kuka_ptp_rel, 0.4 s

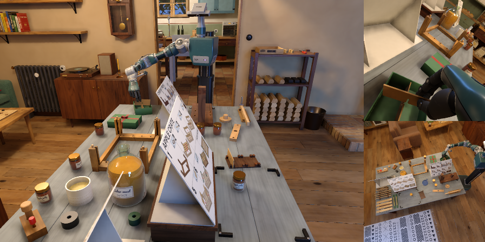R joints 38 60 -41 86 88 -52 -21, 577 -293 99, -1 16 -99, 85 52 7, 0, tips 14 39 124, 24 51 125, 6 53 125, -10 43 56, -22 42 51. Torso joints 686. Base. Camera 1994 654 656, -84 -36 -40, -39 92 -1

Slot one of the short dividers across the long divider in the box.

PTP_REL {A1 -0.41, A2 -0.80, A3 0.19, A4 -1.54, A5 1.56, A6 -0.25, A7 -1.26}
